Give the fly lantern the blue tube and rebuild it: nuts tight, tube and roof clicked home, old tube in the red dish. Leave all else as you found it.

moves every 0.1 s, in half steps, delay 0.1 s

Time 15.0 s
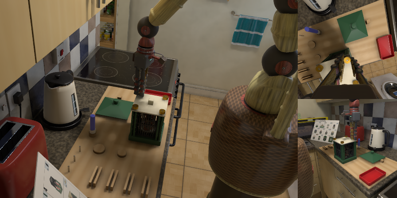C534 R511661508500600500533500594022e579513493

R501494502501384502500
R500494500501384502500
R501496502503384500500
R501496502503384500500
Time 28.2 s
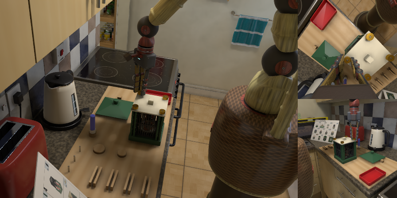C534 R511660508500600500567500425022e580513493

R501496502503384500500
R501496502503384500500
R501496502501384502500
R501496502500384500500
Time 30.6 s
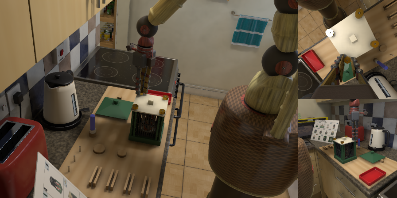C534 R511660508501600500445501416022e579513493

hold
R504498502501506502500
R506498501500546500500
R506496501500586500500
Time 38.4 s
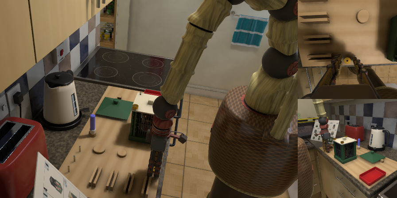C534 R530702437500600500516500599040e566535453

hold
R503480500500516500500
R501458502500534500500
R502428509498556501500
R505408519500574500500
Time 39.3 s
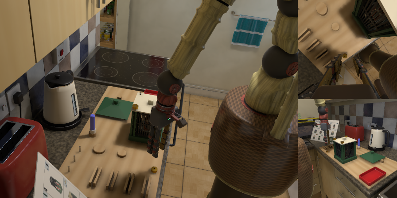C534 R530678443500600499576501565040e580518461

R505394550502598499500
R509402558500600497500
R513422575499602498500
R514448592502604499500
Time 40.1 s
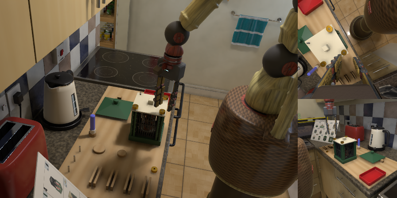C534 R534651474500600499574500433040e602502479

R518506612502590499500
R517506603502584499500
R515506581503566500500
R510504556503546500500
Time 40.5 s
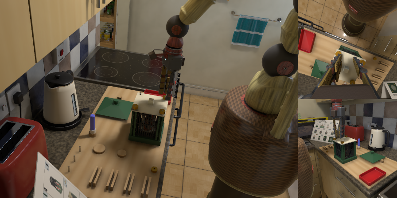C534 R537653496500600498519498402040e602502487

R507500528503524500500
hold
hold
hold
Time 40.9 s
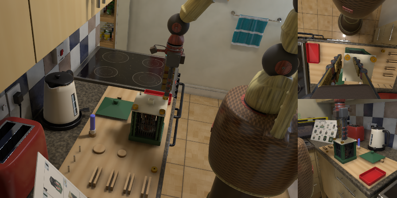C534 R538654504500600499497499400040e602502489

R503498503
hold
hold
hold
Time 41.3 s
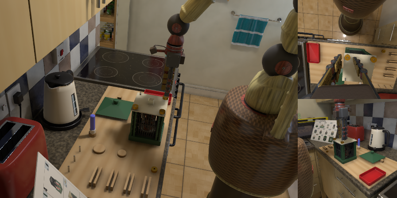C534 R538654504500600500497500400040e602502489

R503512500
R501526502500498500500
R501534502
R501528502
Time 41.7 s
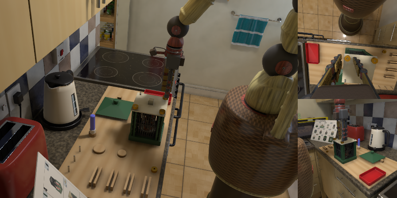C534 R538657504500600500498500400040e600504489

R506516501
hold
hold
R504496502500500500472
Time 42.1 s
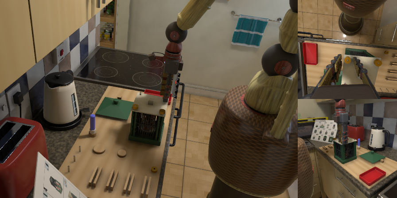C534 R538661504500600500498500400040e597506490

R501498502
hold
hold
hold
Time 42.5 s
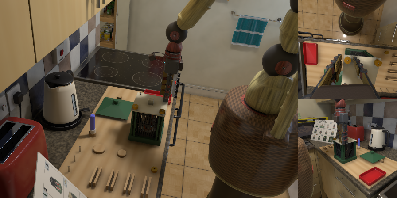C534 R538661504500600500498500400040e596506490

hold
hold
hold
hold
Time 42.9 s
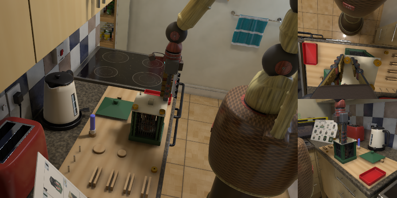C534 R538661503500600500498500400023e596506490

hold
hold
hold
hold
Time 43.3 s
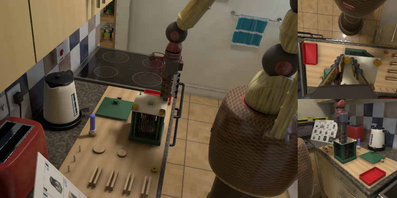C534 R538661503500600500498500400022e596506490

hold
R503496503500454500500
R503496503501408502500
R503496503501384502500
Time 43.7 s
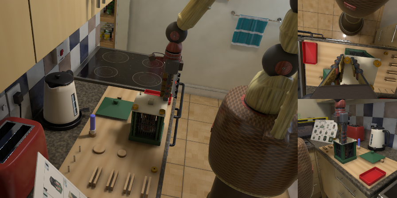C534 R538661503500600500509500400022e596506490

R503496503503384500500
R503496503503384500500
R503496503503382500500
R503496503501382502500
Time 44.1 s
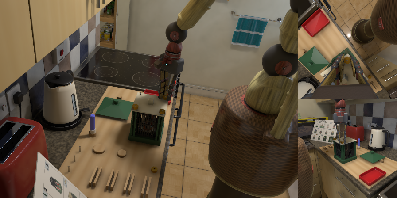C534 R538661503500600500579499439022e596506490

R503496503501384502500
R501496504501384502500
R503496503501382502500
R503496503501382502500
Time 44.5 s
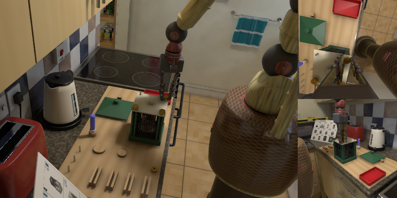C534 R538661504501600499599499517022e596506490

R501496502501384502500
R501496502501384502500
R501496502501384502500
R501496502501384502500
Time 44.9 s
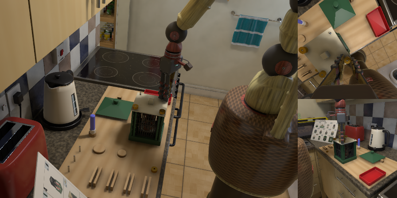C534 R538661504501600500553500585022e596506490

R501496502501384502500
R501496502501384502500
R501496502501384502500
R503496500501384502500
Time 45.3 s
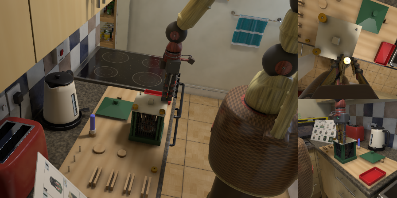C534 R538661504500600500473500596022e596506490

R503496500501386502500
R503496500501386502500
R504496502501384502500
R504496502501384502500
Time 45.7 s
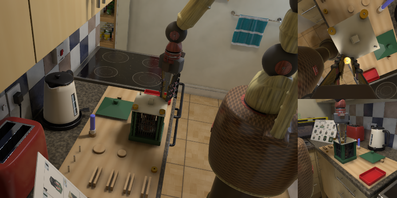C534 R538661504501600499411501545022e596506490

R504496502501384502500
R504496502501384502500
R504496502501384502500
R504496502501384502500
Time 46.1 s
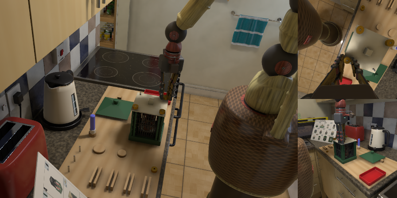C534 R538661504501600499407501464022e596506490

R504496502501392502510
R504496502501428502508
R504496502501468502500
hold
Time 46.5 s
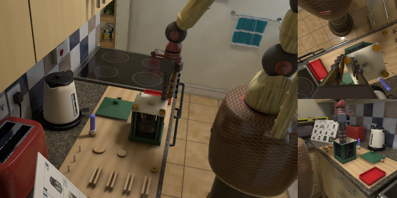C534 R538661504501600500453500412022e596506490

R503496503500506500500
R504498502498546501500
R503498500498590501500
R503498500500612500500
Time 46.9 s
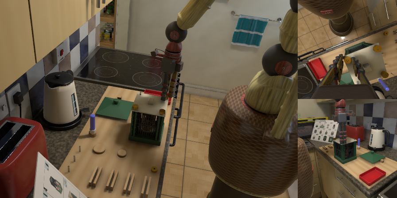C534 R538661504500600500446500416030e596506490

R503496500500616500500
R503496500500616500500
R504496502498616501500
R503498503498616501500
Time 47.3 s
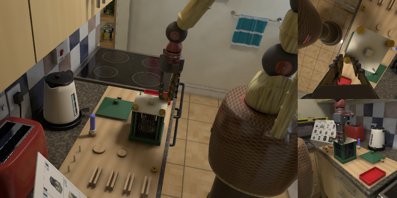C534 R538661504500600500402500483030e597505490

R504498502500616500500
R503498500500616500500
R503496500498616501500
R503496500498616501500
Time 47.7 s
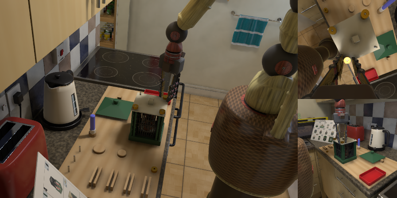C534 R538661504500600500421500561030e596506490

R504496502497616500500
R503498500499616498500
R501498502500616500500
R501498502500616500500
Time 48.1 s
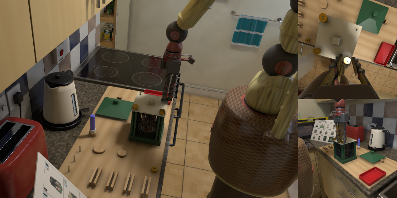C534 R538661504500600500493500600030e596506490

R504496502498616501500
R506496501498616501500
R506496501498616501500
R503498500500616500500
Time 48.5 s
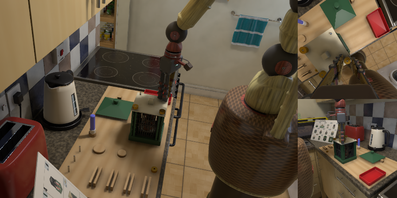C534 R538661504500600500569500572030e597505490

R501498502500616500500
R501498502498616501500
R504496502498616501500
R506496501498616501500
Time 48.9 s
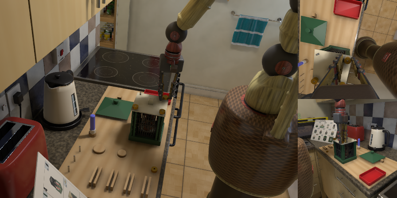C534 R538661504500600500600500497030e596506490

R503496500498616501500
R503498500498616501500
R501498502500616500500
R503498500499616498500
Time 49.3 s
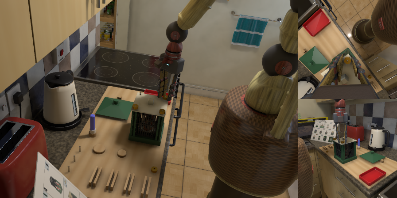C534 R538661504500600500565500424030e597505490

R503496500498608501482
R504496502500570500500
hold
hold
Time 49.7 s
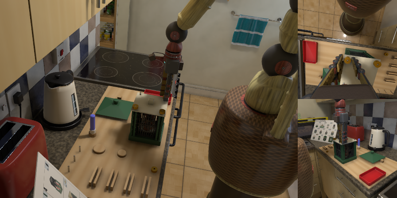C534 R538661504500600500500500400030e596505490

hold
hold
hold
hold
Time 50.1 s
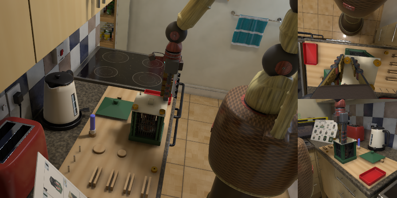C534 R538661504501600500498500400023e596505490

hold
hold
hold
hold
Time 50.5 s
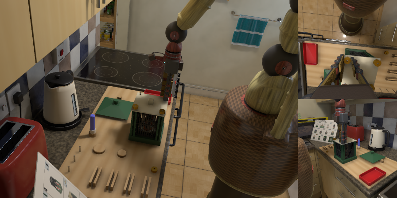C534 R538661504501600500498500400022e596506490

R503496503501454502500
R503496503501408502500
R503496503501386502500
R503496503501384502500
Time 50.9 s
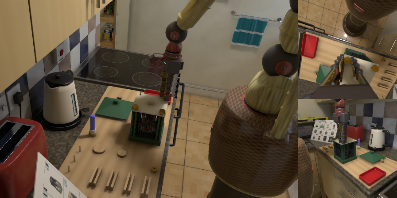C534 R538661504500600500529500404022e596505490

R503496503501382502500
R503496503501382502500
R503496503501382502500
R503496503501382502500
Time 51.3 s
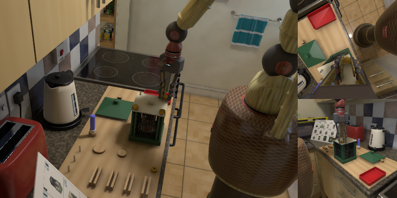C534 R538661504501600500590499457022e596505490

R501496502501382502500
R501496502501384502500
R501496502501384502500
R501496502501384502500
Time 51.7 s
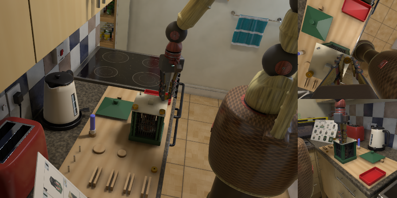C534 R538661504501600500593500538022e596505490

R501496502501384502500
R501496502500384500500
R501496502500384500500
R503496500501384502500
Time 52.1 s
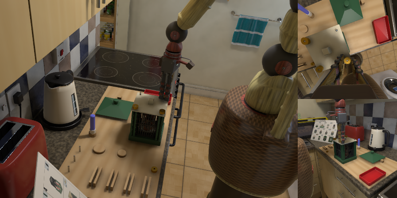C534 R538661504500600500534500594022e596505490

R503496500501386502500
R504496502501386502500
R504496502503384500500
R504496502503384500500
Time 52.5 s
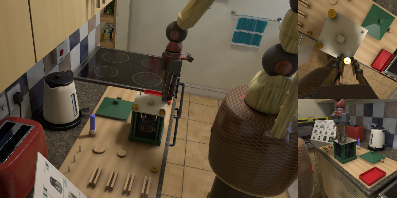C534 R538661504500600499454501589022e596505490

R504496502503384500500
R504496502501384502500
R504496502501384502500
R504496502501384502500
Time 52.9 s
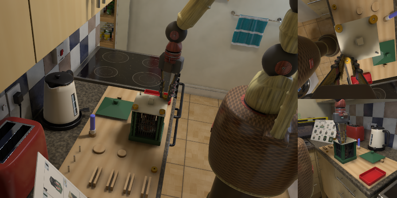C534 R538661504500600500403500525022e596505490

R504496502501384502500
R504496502501384502500
R504496502501386502500
R503496503501392502510
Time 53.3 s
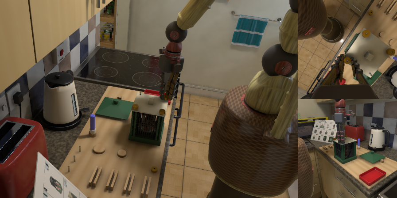C534 R538661504500600500416500445022e597505490

R503496503500428500508
R503496503500468500500
R503496503501492502500
R504498502501506502500
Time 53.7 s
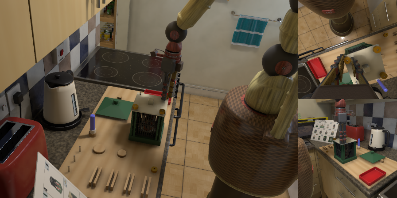C534 R538660504501600500456500410025e596505490

R504498499500546500500
R503498500500588500500
R503496500500612500500
R503496500498616501500
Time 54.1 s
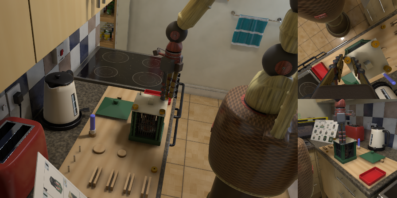C534 R538661504500600500431500428030e596505490

R503496500498616501500
R504498502498616501500
R504498502500616500500
R504498502500616500500
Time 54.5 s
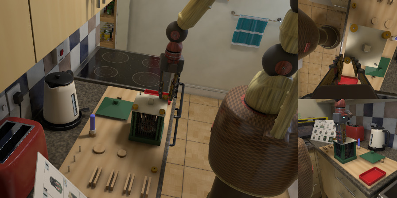C534 R538661504500600500400500503030e597505490

R501496502498616501500
R501496502498616501500
R503496500497616500500
R503498500499616498500
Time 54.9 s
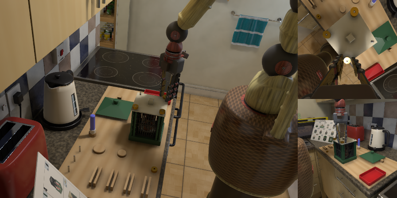C534 R538661504500600500435500576030e597505490

R504498502500616500500
R504498502500616500500
R504496502498616501500
R503496500498616501500
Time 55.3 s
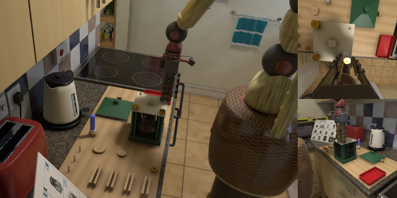C534 R538661504500600500513500599030e596505490

R503496500498616501500
R503498500500616500500
R503498500500616500500
R503498500498616501500
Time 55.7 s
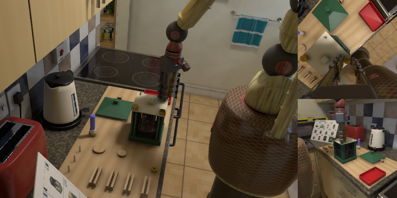C534 R538661504500600500582500557030e597505490

R504496502498616501500
R504496502498616501500
R503496500498616501500
R503498500498616501500
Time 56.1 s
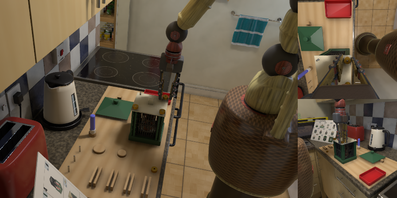C534 R538661504500600500597500477030e597505490

R501498502500616500500
R503496503499616498500
R503496500498616501500
R504498502498608501482
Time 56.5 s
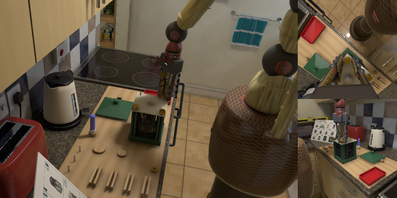C534 R538661504500600500548500412030e596505490

R506498501500570500500
R503496500
hold
hold
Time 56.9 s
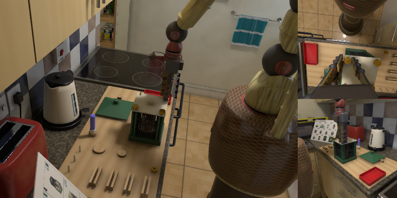C534 R538661504500600500498500400030e596505490

hold
hold
hold
hold
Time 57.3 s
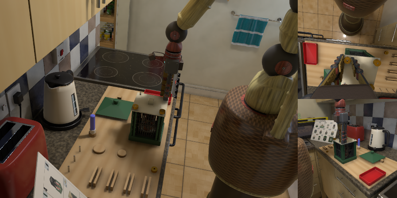C534 R538661504500600500499500400022e596505490

hold
hold
hold
R503496503500454500500
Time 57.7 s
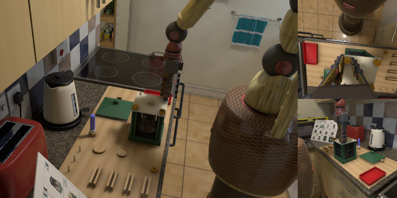C534 R538661504500600500499500400022e596505490

R503496503500408500500
R503496503501386502500
R503496503501384502500
R503496503501384502500
